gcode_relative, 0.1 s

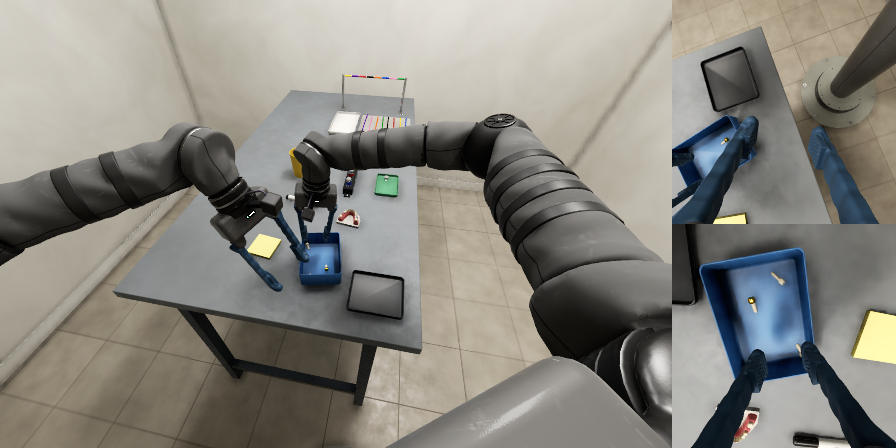R 602 -181 78, 2 6 -100, 36 93 6, 40. L 427 -69 199, -31 -33 -89, -47 87 -16, 60. Camera 96 -32 630, 66 -28 -70, -39 -92 0

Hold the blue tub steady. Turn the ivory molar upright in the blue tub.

T2 G91 G1 X6.2 Y-5.7 Z-9.3 A-0.6 B1.6 C3.3 S55.5
